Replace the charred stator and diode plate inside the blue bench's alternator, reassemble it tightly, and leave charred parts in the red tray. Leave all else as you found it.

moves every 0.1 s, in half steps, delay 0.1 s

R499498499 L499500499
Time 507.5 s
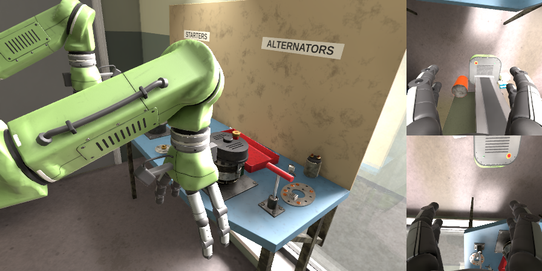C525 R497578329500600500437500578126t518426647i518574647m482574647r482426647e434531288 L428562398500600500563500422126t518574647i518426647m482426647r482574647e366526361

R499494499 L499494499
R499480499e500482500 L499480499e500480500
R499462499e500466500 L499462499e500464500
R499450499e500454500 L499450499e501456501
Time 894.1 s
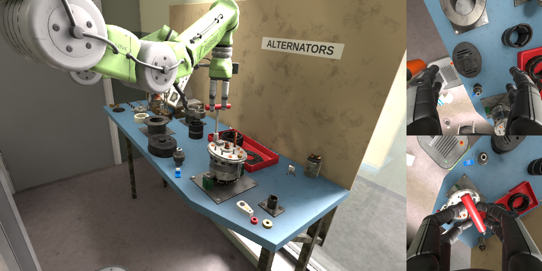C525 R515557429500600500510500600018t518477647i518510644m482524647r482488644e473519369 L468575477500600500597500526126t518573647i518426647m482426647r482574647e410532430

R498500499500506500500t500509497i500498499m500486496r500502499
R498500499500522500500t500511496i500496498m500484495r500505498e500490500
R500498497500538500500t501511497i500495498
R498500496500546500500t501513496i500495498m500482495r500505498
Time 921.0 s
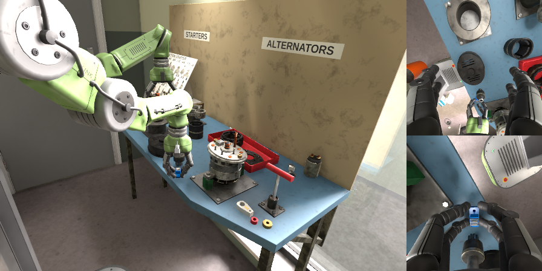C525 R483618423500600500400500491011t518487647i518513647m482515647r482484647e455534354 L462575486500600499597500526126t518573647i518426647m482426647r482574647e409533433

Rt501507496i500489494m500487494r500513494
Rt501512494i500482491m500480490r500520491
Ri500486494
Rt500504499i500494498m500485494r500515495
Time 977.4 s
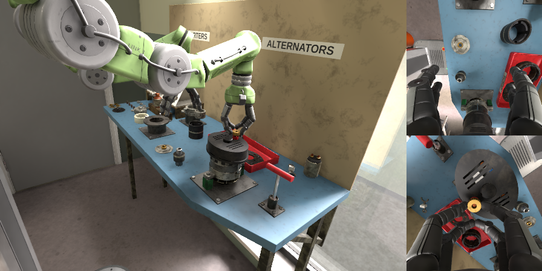C525 R532576426501600500401501514020t519483647i518518647m482507643r482495643e479519369 L483575468500600500582500557126t519574647i518427647m482427647r482574647e419535431

R512498489502620501500
R510498485500620500500i501482493
R507498482500618500500i501483494
R504498483500618500500
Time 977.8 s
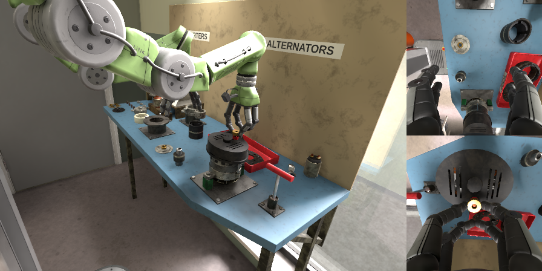C525 R535576424500600500445500584020t519483647i518518647m482507643r482495643e481521369 L483575468500600500582500557126t519574647i518427647m482427647r482574647e419535431

R500498482500618500500
R495498481500620500500
R493498481500618500500t500512495i501484494m500496498r500504498
R490498484500618500500
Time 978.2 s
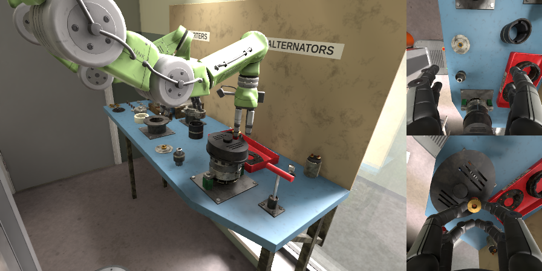C525 R535576420500600500527500596020t518483647i518519647m482507643r482495643e481524367 L483575468500600500582500557126t519574647i518427647m482427647r482574647e419535431

R486498486500618500500
R485498487501618498500
R484498492501608498500t500513495i501482493m500494498r500505498
R485498496502592501500
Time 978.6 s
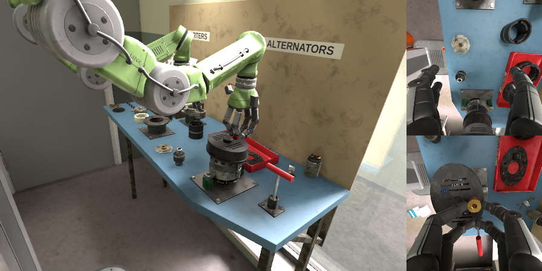C525 R533576418501600500590499544020t518483647i518519647m482507643r482495643e479528365 L483575468500600500582500557126t519574647i518427647m482427647r482574647e419535431

R490498497502564501500i501481493m500493497r500506497
R494498498500532500500i501482493m500494497
hold
Ri501483494m500495498r500505498
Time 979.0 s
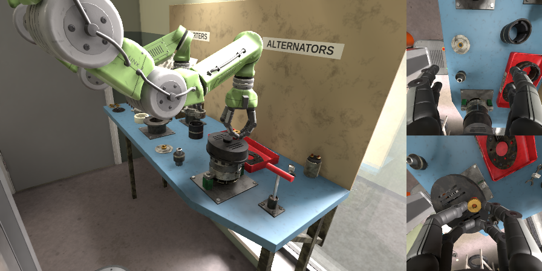C525 R531576417500600500600500507020t518483647i518518647m482507643r482495643e477529364 L483575468500600500582500557126t519574647i518427647m482427647r482574647e419535431

Ri501483493r500504498
Rt500506498i501491497m500498499r500502499
Rt499500500i500499500m500499500r500501500
Rt500499500i500501500m500501500r500499500
Rt500499500i500502500m500502500r500498500
Rt500498500i500502500m500502500r500498500
Rt500498500i500503500m500503500r500497500
Rt500495500i500504500m500510502r500489502
Rt501497500i500502500m500511503r500487503
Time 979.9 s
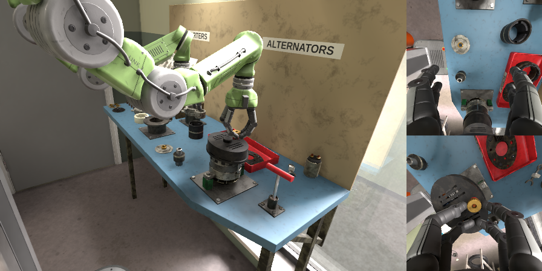C525 R531576417500600500600500508026t518479647i518521647m482510643r482492643e478529364 L483575468500600500582500557126t519574647i518427647m482427647r482574647e419535431

Rm500510503r500488503
Rm500507502r500492502
R500498500500484500500
R504498501500456500500
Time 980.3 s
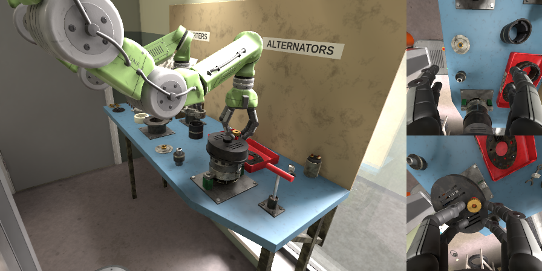C525 R531576417500600500600500508031t519476647i518524647m482521646r482479646e478529364 L483575468500600500582500557126t519574647i518427647m482427647r482574647e419535431

R510498503500424500500
R513500503500400500500m500501500
R512498507500386500500
R511498512500382500500
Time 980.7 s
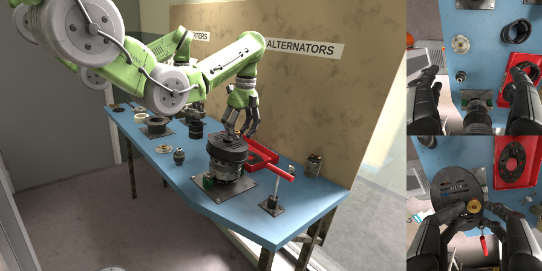C525 R533576418500600500585500553031t519476647i518524647m482523647r482478646e479528365 L483575468500600500582500557126t519574647i518427647m482427647r482574647e419535431

R507498514500382500500
R506498515501380498500
R500498516501380498500
R496498517498380499500
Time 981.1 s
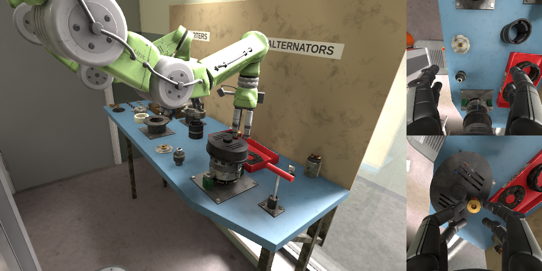C525 R535576421500600500516500599031t519476647i518524647m482523647r482478646e481525367 L483575468500600500582500557126t519574647i518427647m482427647r482574647e419535431

R492498516498382499500
R488498514500382500500
R487500510500382500500
R485498508500382500500
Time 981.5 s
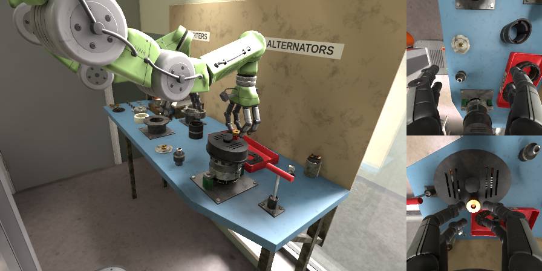C525 R534576425500600500436500576031t519476647i518524647m482523647r482477646e481522369 L483575468500600500582500557126t519574647i518427647m482427647r482574647e419535431

R481498505500380500500
R479498500500380500500
R481498497500382500500
R481500495500382500500
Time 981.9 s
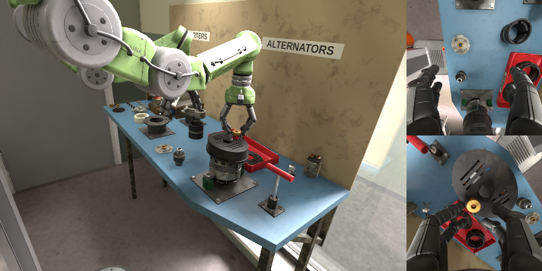C525 R531576426500600500400500501031t519476647i518524647m482523647r482477646e479521369 L483575468500600500582500557126t519574647i518427647m482427647r482574647e419535431

R482500490500380500500
R485498487500380500500
R487498484500382500500
R490498481500382500500
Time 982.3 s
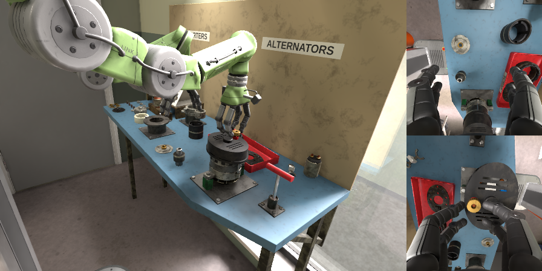C525 R528576425500600500433500426031t519476647i518524647m482523647r482477646e477520367 L483575468500600500582500557126t519574647i518427647m482427647r482574647e419535431

R494500479500382500500
R498498480500380500500
R503498481500382500500
R505498481500382500500
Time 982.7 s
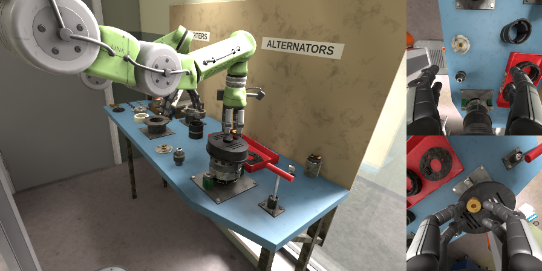C525 R527576421500600500512500401031t519476647i518524647m482523647r482477646e475518364 L483575468500600500582500557126t519574647i518427647m482427647r482574647e419535431

R508500484498380499500
R510500488501380498500
R512500489500390500500
R512498492500408500500
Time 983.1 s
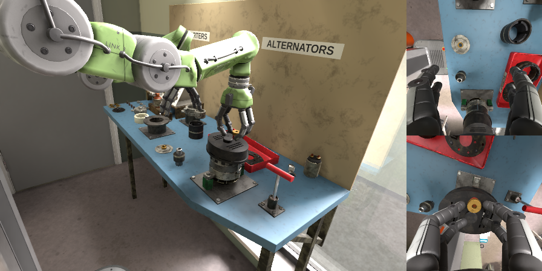C525 R529576418500600500583500444031t519476647i518524647m482523647r482477646e475516362 L483575468500600500582500557126t519574647i518427647m482427647r482574647e419535431

R508496496500436500500
R501498498500470500500
R498498499
hold
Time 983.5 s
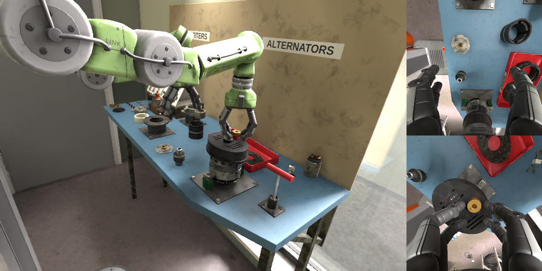C525 R531576417500600500599500488031t519476647i518524647m482523647r482477646e476514362 L483575468500600500582500557126t519574647i518427647m482427647r482574647e419535431

hold
Rt500506500i500494500m500495500r500504501
Rr500504501
Rt500506500i500494500m500495500r500505500
Rt500502500i500499500m500495500r500505500
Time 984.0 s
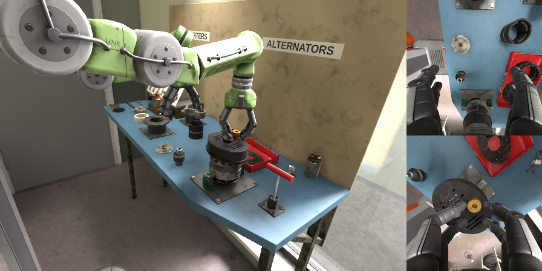C525 R530576417500600500599500488024t519480647i518521647m482520647r482480647e476514362 L483575468500600500582500557126t519574647i518427647m482427647r482574647e419535431

Rt500507497i500490496m500493497r500508496
Rt500512495i500482493m500486494r500515494
Rt500516493i500476490m500481491r500519491
Rm500486493
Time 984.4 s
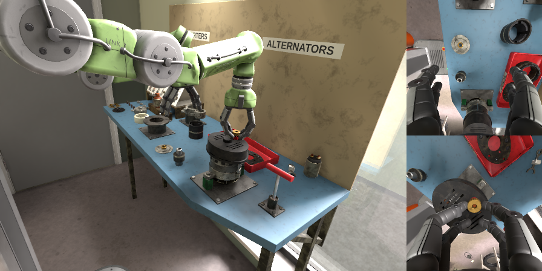C525 R530576417500600500599500488021t519482647i518519647m482512644r482488644e476514362 L483575468500600500582500557126t519574647i518427647m482427647r482574647e419535431

R497498497500516500500t499516494i500476490m500490496
R493498499500544500500r500509496
R487498503501574498500
R485498506501600498500
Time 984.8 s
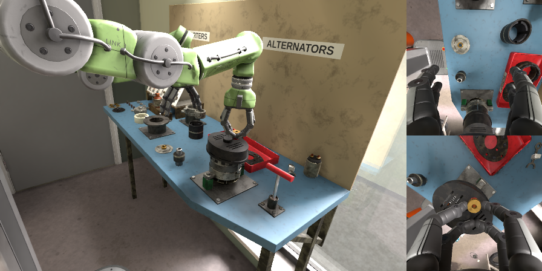C525 R530576418500600500597500475020t518482647i518518647m482506642r482494642e476514362 L483575468500600500582500557126t519574647i518427647m482427647r482574647e419535431

R485498508500612500500t501516494i500478491m500492497r500508497
R487498513500618500500
R490498515500618500500t501514494i500480492m500494497r500507497
R493498515500618500500t500513495i500481493m500495498r500505498
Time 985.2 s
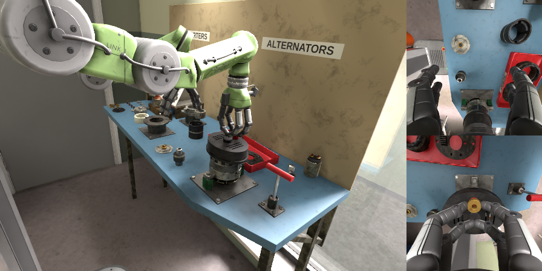C525 R527576420500600500552500415020t518483647i518518647m482506642r482494642e474518363 L483575468500600500582500557126t519574647i518427647m482427647r482574647e419535431

R497498516501618498500t500512495i500482493m500497498r500504498
R500498516503620500500t500512496i500483494m500497499r500503499
R504498514503620500500t500511496i499484494m500498499
R508498512500618500500
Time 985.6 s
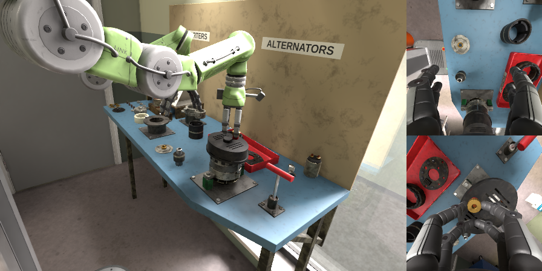C525 R527576423501600500471500404020t518483647i518519647m482507643r482494643e475520365 L483575468500600500582500557126t519574647i518427647m482427647r482574647e419535431

R511498512500618500500r500502499
R514498509500620500500t500511496i499485495m500498499
R515498504500618500500i499485495
R516498500503618500500i499486495m500499499r500501499
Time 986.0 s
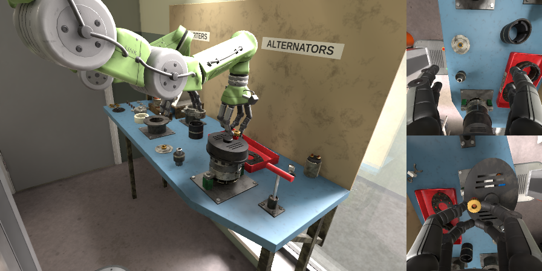C525 R529576426500600500409500459020t518482647i518519647m482507643r482494643e478521368 L483575468500600500582500557126t519574647i518427647m482427647r482574647e419535431

R515498497503620500500
R515498494500618500500
R513498490500618500500i499484494m500498499r500503499
R512498486500618500500t501512496i499483494m500496499r500504499
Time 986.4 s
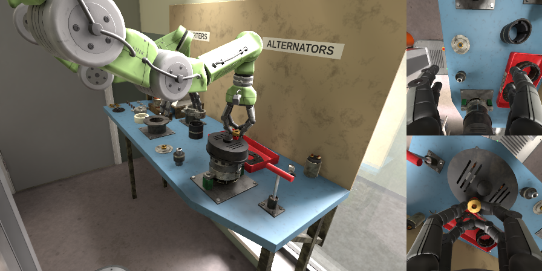C525 R533576426500600500409500542021t518482647i518519647m482507642r482493643e480522369 L483575468500600500582500557126t519574647i518427647m482427647r482574647e419535431

R508498484500620500500t501513495i499482493m500495498r500505498
R506498484500620500500i499482493
R503498481501618498500t500512496i499483494m500497499r500503499
R498498480501618498500i499484494m500498499r500502499
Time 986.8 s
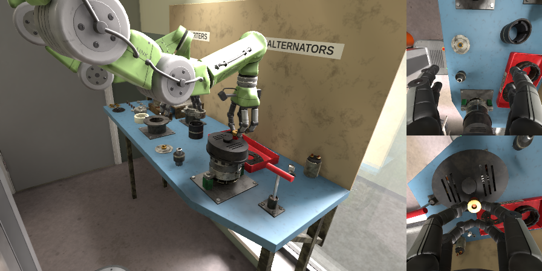C525 R535576423500600500472500596020t519482647i518519647m482507643r482494643e481524368 L483575468500600500582500557126t519574647i518427647m482427647r482574647e419535431

R494498482500618500500t500511496i499485495
R491498482502618501500t500510496i499485495m500499500r500501500
R489500485502618501500i499487495
R485498487500620500500t500509496i499487495m500500501r500499500
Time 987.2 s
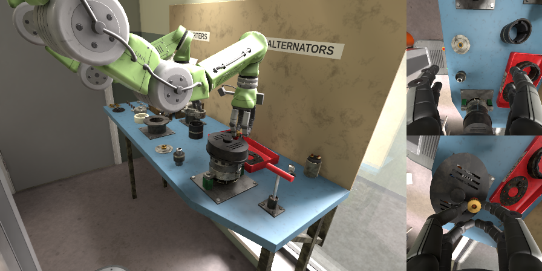C525 R535576419500600500553500585020t519482647i518519647m482507643r482494643e480527366 L483575468500600500582500557126t519574647i518427647m482427647r482574647e419535431

R485498490500608500500i499488496
R485500493500592500500i499487496m500499500r500501500
R490498497500564500500t500511496i499485495m500497498r500503499
R494498498500530500500i499484494
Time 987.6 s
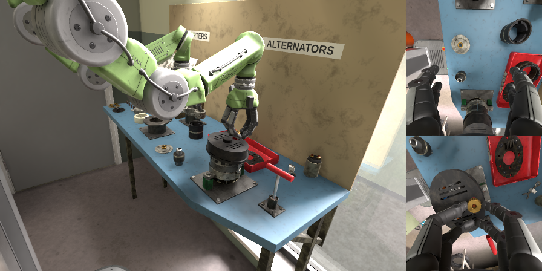C525 R532576417500600500597500524021t518482647i518519647m482508644r482493643e478530364 L483575468500600500582500557126t519574647i518427647m482427647r482574647e419535431

Ri498485495m500498499r500502499
Rt500507498i498491497m500504501r500497501
Ri498491497
Rt500504499i499495499m500501501r500499501
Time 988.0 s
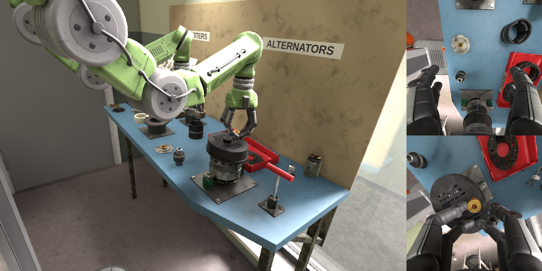C525 R531576417500600500599500511021t518482647i518519647m482508643r482493643e478530364 L483575468500600500582500557126t519574647i518427647m482427647r482574647e419535431

Rt500501500i500499500m500498500r500502500
Rt500499500i500501500m500498499r500501499
Rt500499499i500501499m500500499r500499499
Rt500498499i500502499m500502499
Rt500498500i500503500m500503500r500497500
Rt500495500i500505500m500510502r500490502
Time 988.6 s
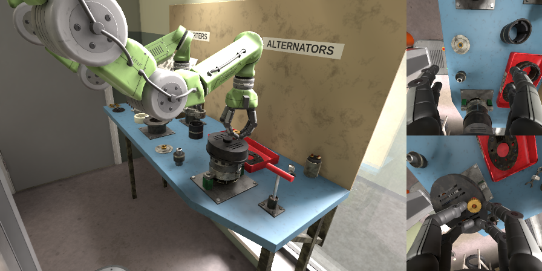C525 R532576417500600500599500511025t518480647i518521647m482509643r482492643e478530364 L483575468500600500582500557126t519574647i518427647m482427647r482574647e419535431

Rt500497500i500502500m500511503r500488503
Rm500511503r500489503
Rr500493502
R501498498500486500500m500504501r500496501
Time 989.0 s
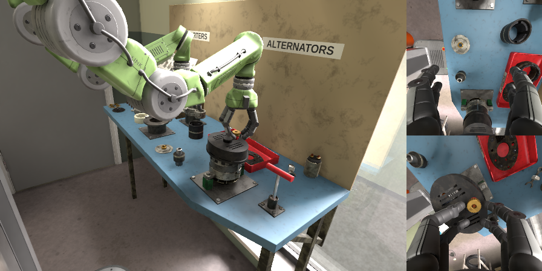C525 R532576417500600500599500511032t518476647i518524647m482519645r482481646e478530364 L483575468500600500582500557126t519574647i518427647m482427647r482574647e419535431

R506498500500458500500
R509498502500426500500
R510498506500400500500r500499500
R511498509500386500500m500501500
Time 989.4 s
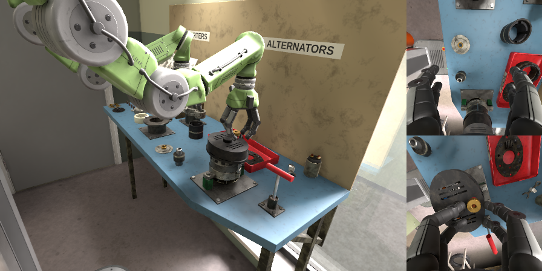C525 R533576418500600500592500538032t518476647i518524647m482523646r482478647e479529365 L483575468500600500582500557126t519574647i518427647m482427647r482574647e419535431

R511498512500384500500
R507498514500382500500
R504498517500382500500
R500498516501382498500
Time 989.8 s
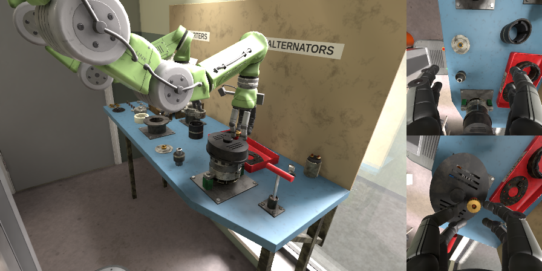C525 R535576420500600500534500594032t518476647i518524647m482523646r482477647e481526367 L483575468500600500582500557126t519574647i518427647m482427647r482574647e419535431

R496498517501382498500
R491500514498382499500
R488498514498382499500
R485498511500382500500
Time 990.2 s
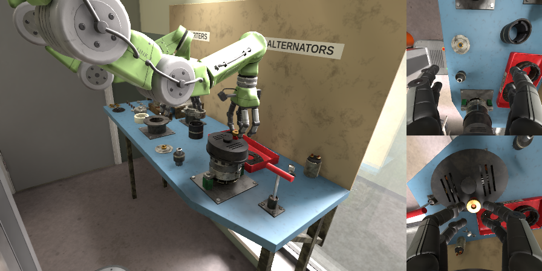C525 R535576424500600500452500588032t518476647i518524647m482523646r482477647e481524369 L483575468500600500582500557126t519574647i518427647m482427647r482574647e419535431

R484498507500382500500e495484503
R482498503500384500500
R480498502500382500500
R480500499500382500500
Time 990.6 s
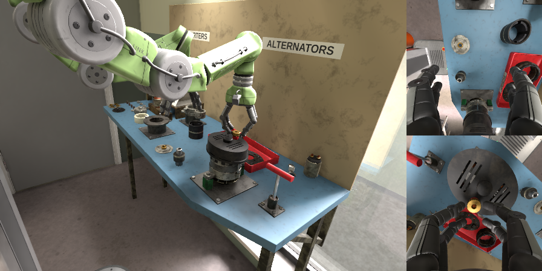C525 R532576426500600500403500522032t518476647i518524647m482523646r482477647e480521369 L483574468500600500582500557126t519574647i518427647m482427647r482574647e419534431

R481498495500382500500
R483500489498382499500
R486498486498382499500
R487498484500382500500
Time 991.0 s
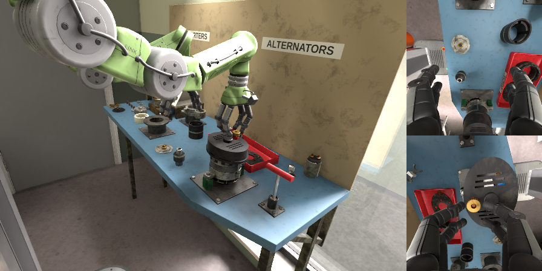C525 R528576425500600500419500442032t518476647i518524647m482523646r482477647e477521368 L483575468500600500582500557126t519574647i518427647m482427647r482574647e419534431

R489498483500382500500
R494498482500382500500
R498500480500382500500
R503500481500382500500
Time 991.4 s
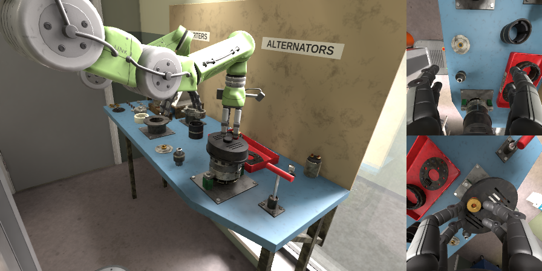C525 R527576422501600500490500400032t518476647i518524647m482523646r482477647e475520365 L483575468500600500582500557126t519574647i518427647m482427647r482574647e419534431

R505500481498382499500
R508498484498382499500
R510498485498382499500
R512498489500392500500
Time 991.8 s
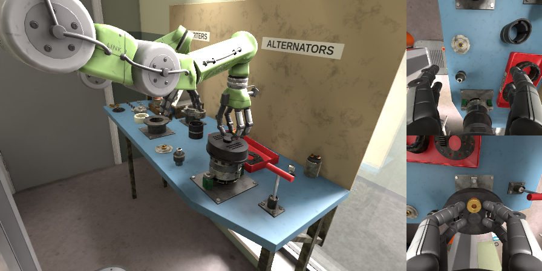C525 R528576419501600500568500427032t518476647i518524647m482523646r482477647e474518362 L483575468500600500582500557126t519574647i518427647m482427647r482574647e419534431

R511498493500410500500
R508498496500438500500
R503498497500470500500
hold
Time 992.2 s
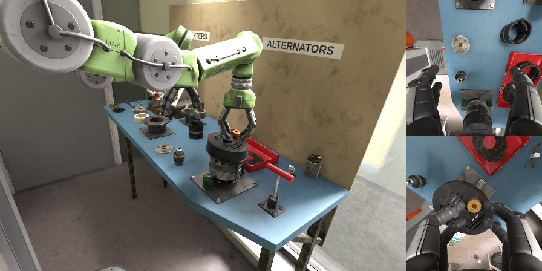C525 R530576417500600500598500482032t518476647i518524647m482523646r482477647e476515362 L483575468500600500582500557126t519574647i518427647m482427647r482574647e419534431

hold
Rt500503500i500497500m500498500r500503500
Rt500505500i500495500m500495500r500505500
Rt500505500i500495500
Rt500505500i500495500m500495500r500505500
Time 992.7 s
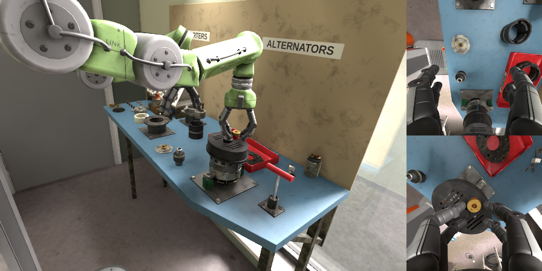C525 R530576417500600500599500486027t518479647i518522647m482522646r482479647e476515362 L483575468500600500582500557126t519574647i518427647m482427647r482574647e419534431

Rt500502500i500498500m500495500r500504500
Rt500504499i500494498m500496499r500505499
Rt500509496i500486494m500489495r500512495
Rt500515494i500478491m500483492r500518492
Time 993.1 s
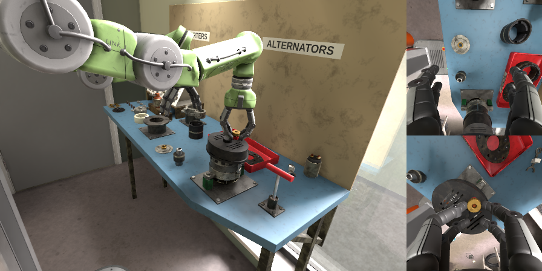C525 R530576417500600500599500486023t518481647i518520647m482516646r482484646e476515362 L483575468500600500582500557126t519574647i518427647m482427647r482574647e419534431

R498498499500504500500t500515494i500478491m500484493r500516492
R494498500500528500500t500516494i500477491m500489496r500511495
R490498502500558500500i500478491
R486498504500588500500
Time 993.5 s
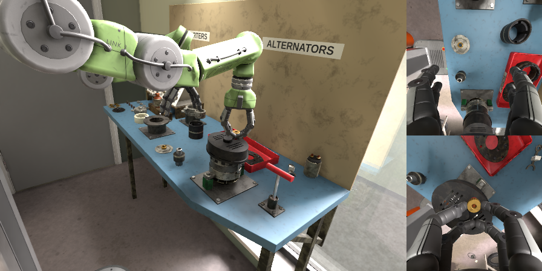C525 R530576417500600500598500478020t518482646i518518646m482506642r482495642e475515362 L483575468500600500582500557126t519574647i518427647m482427647r482574647e419534431

R484498507500608500500
R485498511500616500500
R488498514500618500500
R493498515500620500500
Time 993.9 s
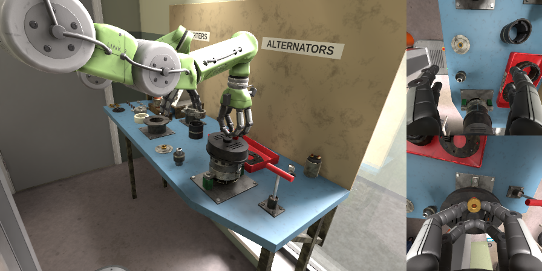C525 R527576419500600500560500420020t518483646i518518646m482506642r482494642e475518363 L483575468500600500582500557126t519574647i518427647m482427647r482574647e419534431

R494498516500620500500
R500498516501618498500
R503498515501618498500
R507498514500618500500
